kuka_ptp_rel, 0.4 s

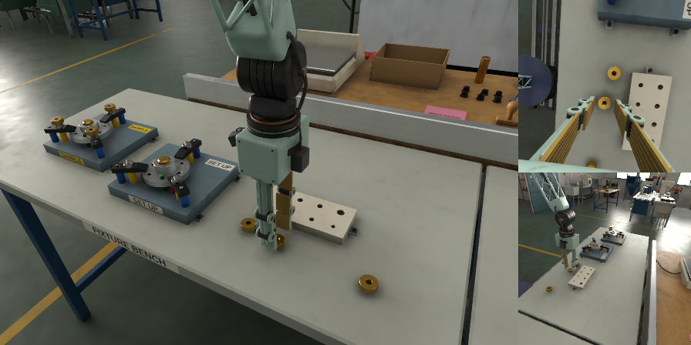R joints -4 43 110 0 28 -84, 758 58 51, 0 0 -100, 100 -2 0, 50. Torso joints 159. Base. Camera 287 -204 579, 69 43 -58, 50 -86 -5

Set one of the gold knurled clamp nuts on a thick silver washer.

PTP_REL {A1 0.00, A2 1.28, A3 0.12, A4 0.01, A5 -1.40, A6 -0.01}
